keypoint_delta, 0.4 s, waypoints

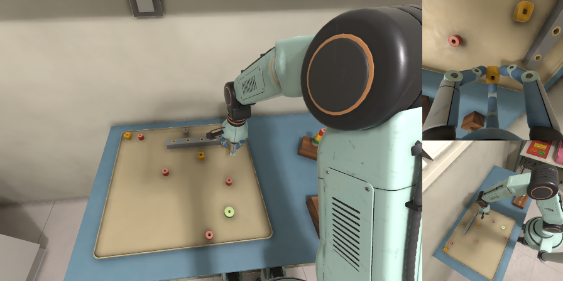R 78 577 417, -1 100 1, 10 0 99, 26, tips 0 -21 146, 18 11 146, -18 10 146. Base. Camera 1469, 0 79 62, 100 0 0

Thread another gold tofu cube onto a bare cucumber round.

R590472459511501514493501483t500503498i496498498m504498498 B500500500
